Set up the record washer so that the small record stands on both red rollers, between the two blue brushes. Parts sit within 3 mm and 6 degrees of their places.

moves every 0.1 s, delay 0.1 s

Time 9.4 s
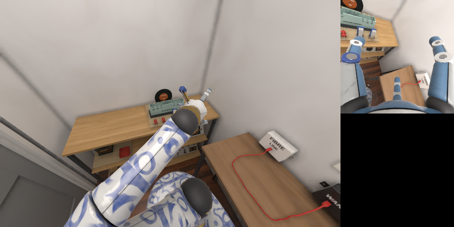C543 R532584350537545582593485466142t500418647i571541647m429541647e461571235

hold
B502501499
B509505495
B518510491
B526514486
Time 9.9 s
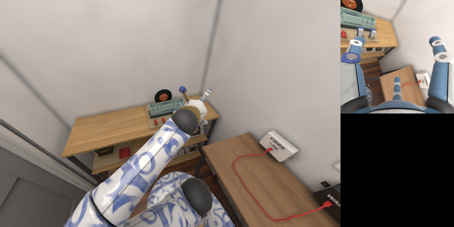C543 R532584350537545582593485466142t500418647i571541647m429541647e462571234

B533518482
B540522479
B544524477
B548526475
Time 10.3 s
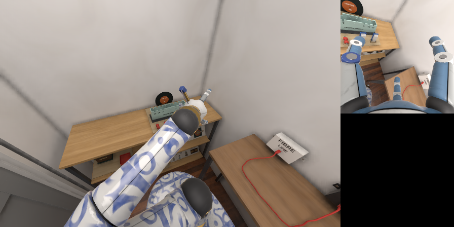C543 R532584350537545582593485466142t500418647i571541647m429541647e464571233

B549526474
B548526474
B546525476
B543523478
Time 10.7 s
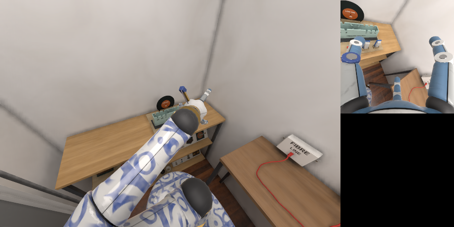C543 R532584350537545582593485466142t500418647i571541647m429541647e464571233

B537520481
B530516484
B521512488
B513507493
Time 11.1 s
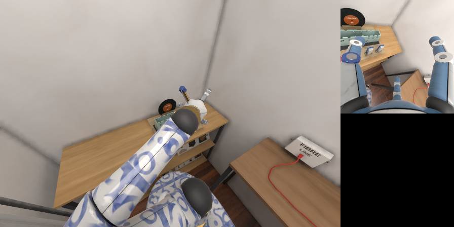C543 R532584349537545581593484466142t500418647i571541647m429541647e463571234

hold
hold
hold
hold
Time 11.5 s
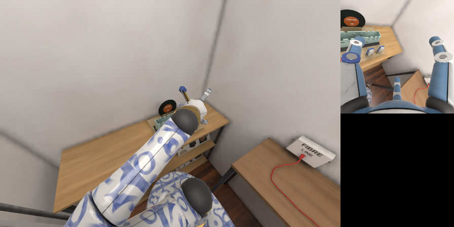C543 R532584350537545582593485466142t500418647i571541647m429541647e461571235

hold
hold
R499503501497497499500t500502500i499499500m501499500
R497506502492494497500t500507500i494497500m506497500
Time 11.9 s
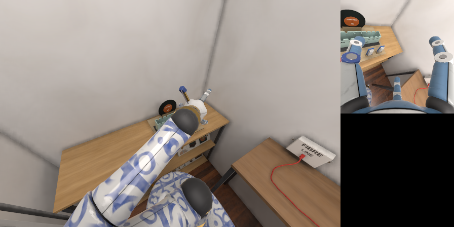C543 R532584350537545581593484467142t500418647i571541647m429541647e461571235

R494511503486489494500t500512500i490494500m510494500
R491517504481485491500t500511500i490495500m510495500
R489521506477480488500t500509500i491495500m509495500
R487524507474476487500t500506500i491495500m509495500
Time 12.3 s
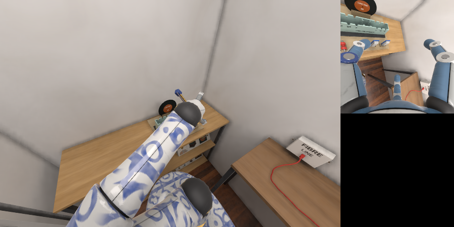C543 R529590351528559575595469489123t500431647i560535647m440535647e467565235

R486525507473473486500t500505500i491494500m509494500
R486525507474472486500t500505500i491494500m509495500e528470522
R486525507475472486500t500506500i492495500m508495500
R486525508476471486500t500507500i497498500m503498500
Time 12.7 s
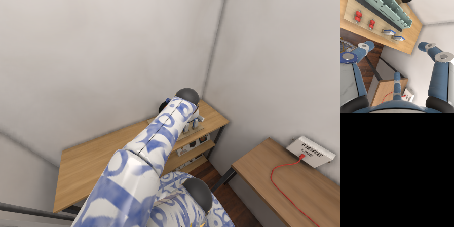C543 R523601353517581557580455539103t500437647i550529647m450529647e479551242

R486525508477470486500t500508500i497499500m503498500
R486525507478469487500t500501500i494497500m505497500
R485525507479469487500t500513499i478487496m522487496
R486525507480468487500t500501500i500500499m500500499
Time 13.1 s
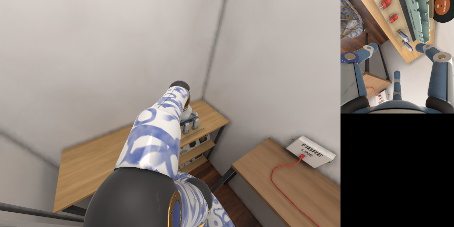C543 R516613355515593534543463582090t500444647i544526647m455526647e491541254

R486525507481468487500t500507499i496498499m504498499e530487537
R485525507482468487500t500497500i511507501m489507501
R486524505483469488500
R487521505485471489500e576498558
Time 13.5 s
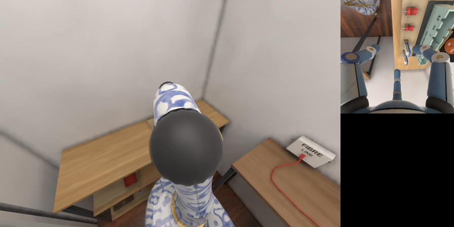C543 R511623358523596515494486599081t500449647i541524646m459524646e505535270

R487521507486470489500e572509567
R485525508486468488500e547519570
R484527507485466487500i501500500e522524565
R484527506485466487500
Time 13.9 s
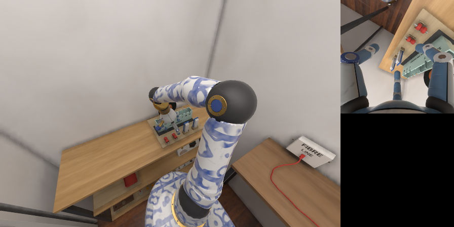C543 R505633360534594507450512586089t500448647i545526646m454527646e532538297

R485527505485465487500
R484527505486465487500
R485527504487465487500e487526539
R485527504487464487500e485526535
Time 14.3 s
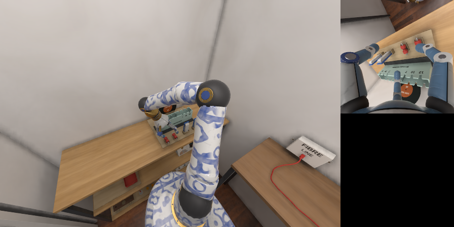C543 R499644362548587509420540546089t500447647i546526646m454527646e531549319

R485527505487464487500e482525530
R484527505488464487500e479523526
R485526504490466488500e481521521
R487523503492470490500e483517516
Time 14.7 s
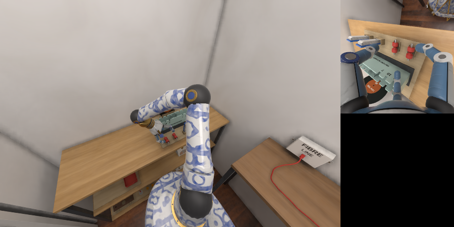C543 R493656365557579521420559492089t500447647i546526646m454527646e524560333

R491517502494477492500e488513510
R494511501496484495500
R497506500498492497500
R499502500499497499500
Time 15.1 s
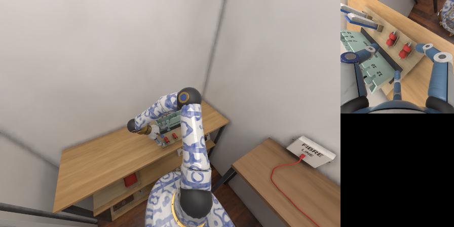C543 R489662366557575532433566464089t500447647i546526646m454527646e518566338

hold
hold
R501501500
R503504501
R507509503
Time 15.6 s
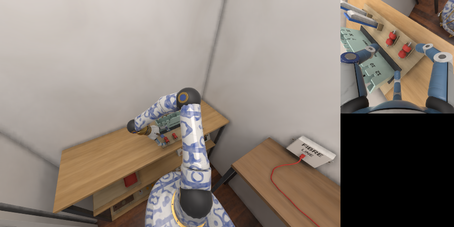C543 R489662366557575532434566463089t500447647i546526646m454527646e517566338

R510514504
R512516505
R512516505
R511514505
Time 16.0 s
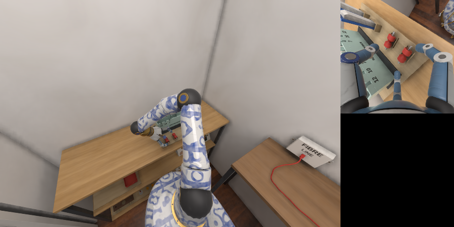C543 R493668368558575532434566463089t500447647i546526646m454527646e519568340

R509511504
R506507503
R503503502
hold
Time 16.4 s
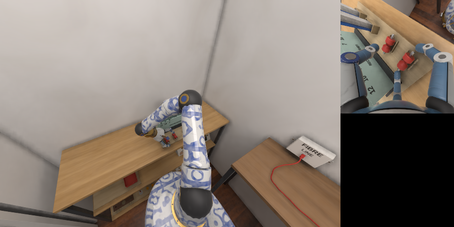C543 R497673369557575532434566463089t500447647i546526646m454527646e520571342

R500500500
Rt500505500i495498500m504497500
hold
Rt500505500i495497500m504497500
Rt500505500i496497500m504497500
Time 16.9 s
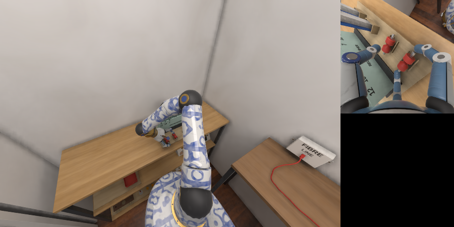C543 R497673370557575532434566463082t500451647i542525646m457525646e520571342

Ri496497500m504498500
Rt500515497i481489496m519489496
Rt500526493i467481488m534481488
Rt500525492i465481486m535481486
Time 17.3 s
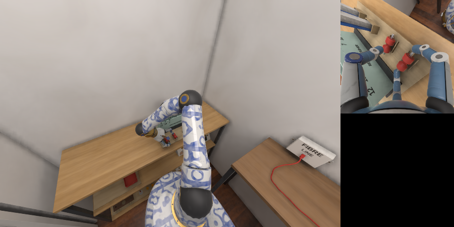C543 R497673370557575532434566463068t500462646i539520646m460520646e520571342

Rt500489502i500504501m501504501
Ri500512502m501512502
Ri499514502m501514502
Ri499508501m501508501
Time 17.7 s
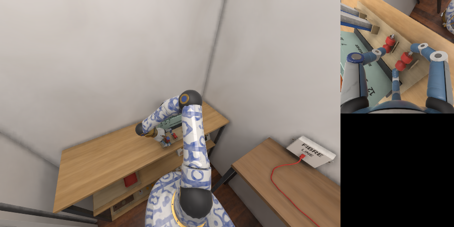C543 R497673370557575532434566463071t500460646i541520647m460520647e520571342

Ri497505500m503505500
Ri496503500
Ri496502499m504501499
Ri495500499
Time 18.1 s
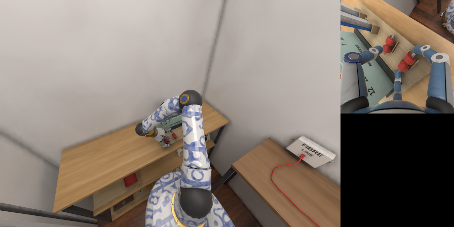C543 R497673370557575532434566463077t500456646i541526647m460526647e520571342

R500497500i495499499m505499499e503499500
R500491500i495498500e504496498
R501479500i494498500m505498500e505487491
R501466500501499499500i494497500m506497500e505479484
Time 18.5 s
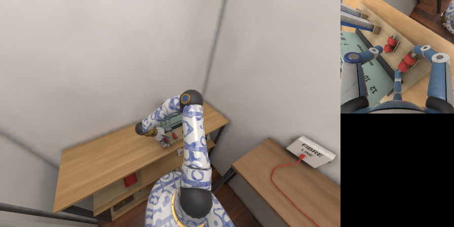C543 R497670370557576532434566463077t500456646i540525647m460526647e521570341

R502456503502499497500i493497499e505475480
R503451509502500496500i493496499m507496499e503476479
R503455522502501495500e501484485
R503462534503500494500i493497499m508497499e498494494
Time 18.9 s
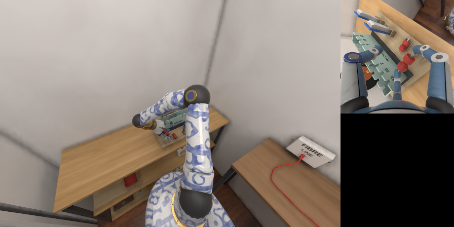C543 R498652372560573534437569464075t500456646i540523647m460523647e524560333

R503476544503500494500m508497499e495506506
R502489548503500495500i492497499e493515514
R501500549502500496500m509497499e491521519
R500505546502500497500i491498499e490523519
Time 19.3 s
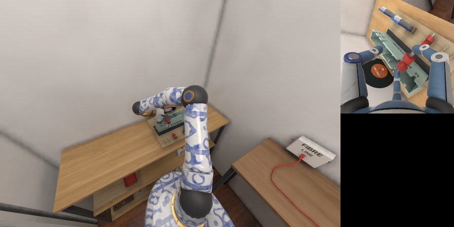C543 R499643391565567536442574467074t500456646i540522647m460522647e522562334

R499506536502499498500m509498499e491519514
R499504524502499498500e494513509
R500502512502499499500i490498499m510499499
hold
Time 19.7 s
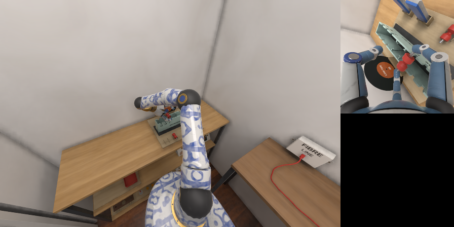C543 R498644404567565536444576468074t500456646i540522647m460521647e519570341

hold
Ri489499498m511499499
hold
R499502501
R499504501i489499499
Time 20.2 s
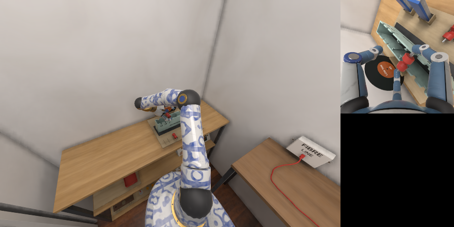C543 R498645405567564538444577468074t500456646i539522646m460522647e518570341

R499507501501500500500m512498499
R499509501i488499499
R499511500m513498498
R500512500
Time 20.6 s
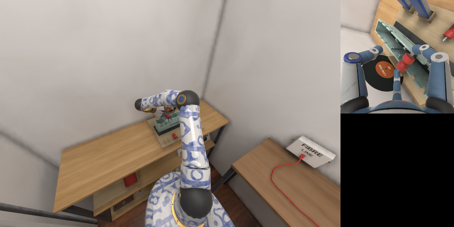C543 R498648405567564538444577469074t500456646i540522647m460522647e518572342

R500512500i487498498
R500512500
R500509500m513499498
R500506500i486498498
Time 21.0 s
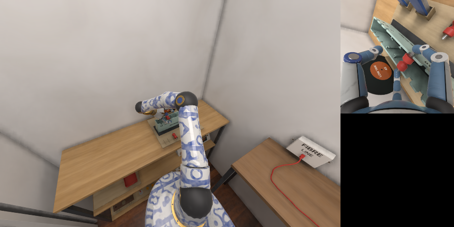C543 R498653405567564538444577469074t500456646i540522647m461522647e517574344

Rm514499498
R500501500
Ri485498498
hold
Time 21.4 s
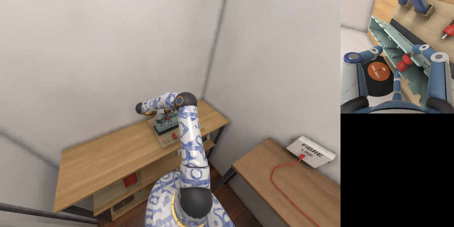C543 R498654405567564538444577469074t500456646i540522647m461522647e516575344

Rm514499497
Rm515499497
Rt500497500i487500498m512500498
Rt500492500i492503499m507504499
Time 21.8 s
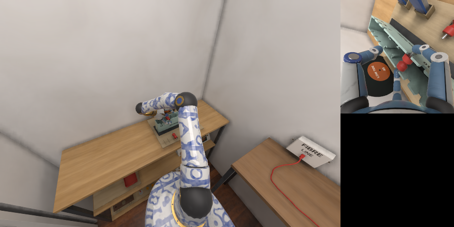C543 R498654405567564538444577469073t500456646i540522647m461522646e516575344

Rt500491500i494504499m505505499
Rt500494500i495505499m504505499
Ri496505499m503505499
Ri497505500m502504500
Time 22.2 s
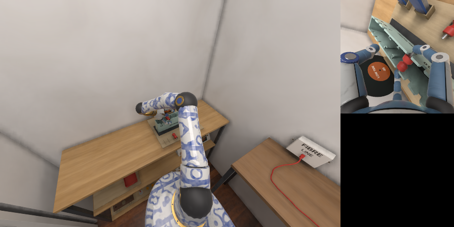C543 R498654405567564538444577469081t500448646i540524646m460524646e516575344

Ri498504500m501504500
Ri499503500m501503500
Ri500502500m500502500
Ri502502500m498501500
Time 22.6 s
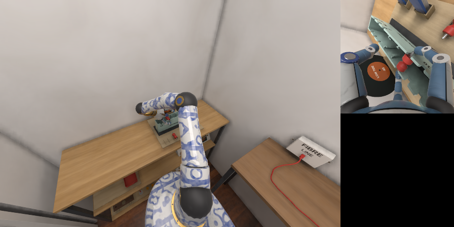C543 R498654405567564538444577469084t500447646i539529646m460529646e516575344

Ri504499500m495498500
Ri506497500
Rm496498500
hold
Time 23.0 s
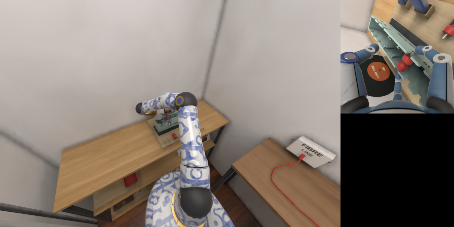C543 R498654405567564538444577469087t500447646i543528646m456527646e516575344

hold
R500495500
R500489499
R501482494500500501500e507490494
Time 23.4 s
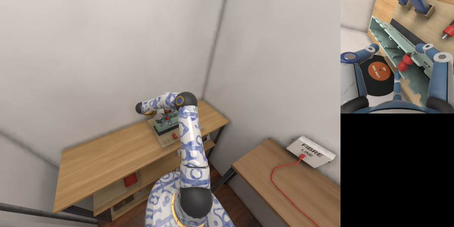C543 R498653405567564538444577469089t500447646i545526646m455527646e517574344

R503478487499500502500
R508481472498500503500
R511487458497500504500
R513494450496500505500e521472475
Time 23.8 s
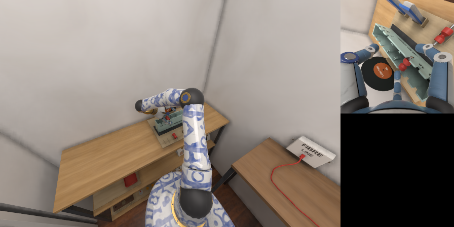C543 R500646397564567538442574468089t500447646i545526646m455527646e521567339

R513502450496501505500e520477477
R510516461496501504500e513489488
R506528473497501504500e507502501
R503536485497501503500e504512512
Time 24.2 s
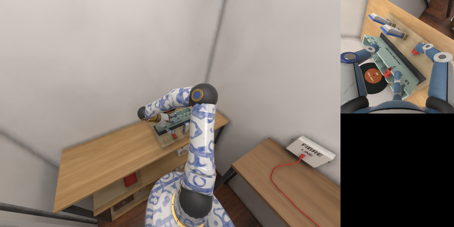C543 R504649378560572535437569464089t500447646i545526646m455527646e528557330

R503538492497501503500e501517516
R501531495e500515514
R500520497e500510509
R500509498e501505505
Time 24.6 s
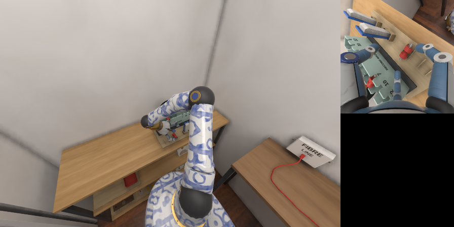C543 R505663375558575532435566463089t500447646i545526646m455527646e529563335

hold
hold
R500500500
R501501501
R505506503
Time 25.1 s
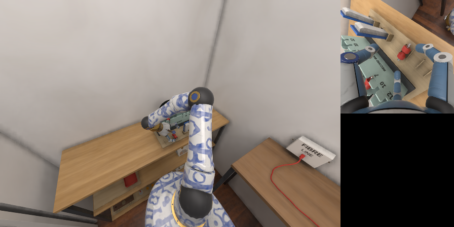C543 R505665374557575532434566463089t500447646i545526646m455527646e529565337

R509511504
R512515506499500501500
R512516507
R510513506
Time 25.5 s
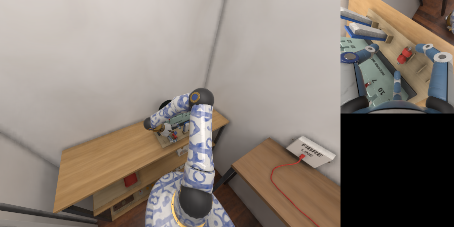C543 R509669376557576532434565463089t500447646i545526646m455527646e530567338

R508510504
R505505502
R502502501
R500500500
